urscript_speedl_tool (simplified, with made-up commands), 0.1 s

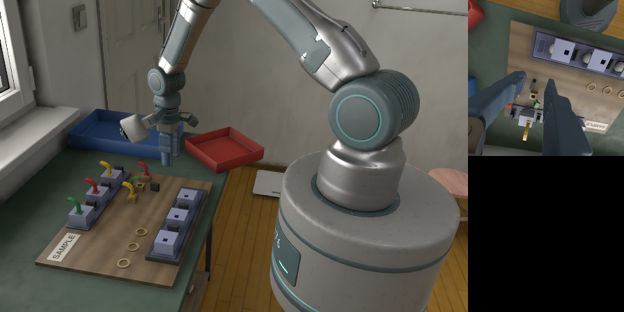R -151 631 1069, 0 100 0, -22 0 -97, 36. Base. Camera 777, 3 49 87, 100 -7 0

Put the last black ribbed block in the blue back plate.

speedl(in_tool([-0.045, -0.044, 0.015, 0.01, 0.00, -1.74]), a=5)
rq_move(153)
set_base([0.000, 0.000, 0.00])
